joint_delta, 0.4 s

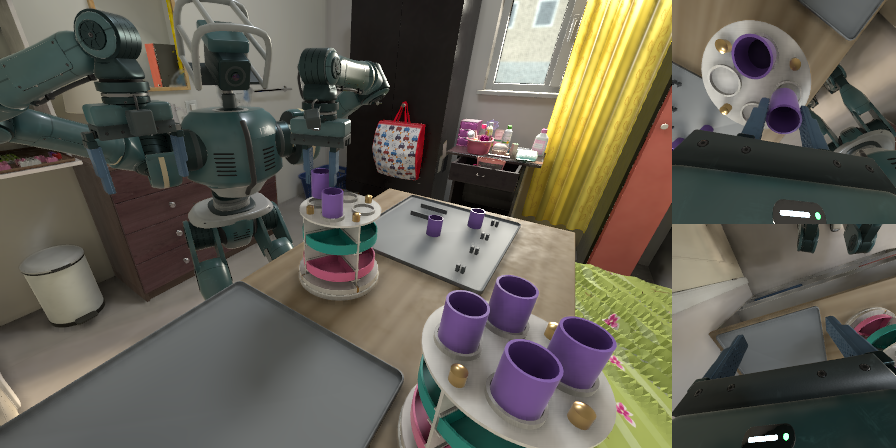R joints 134 56 -99 105 -58 110 38, 370 -262 1067, 0 0 -100, -26 96 0, 110. L joints 125 16 -102 80 -57 95 8, 456 40 1034, 0 0 -100, -81 -58 0, 41. Torso joints 258. Base. Camera 970 -287 1240, -72 52 -46, 57 82 2

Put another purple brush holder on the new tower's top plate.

R500501500501500499500500 L506492489503510487503494 B500500500
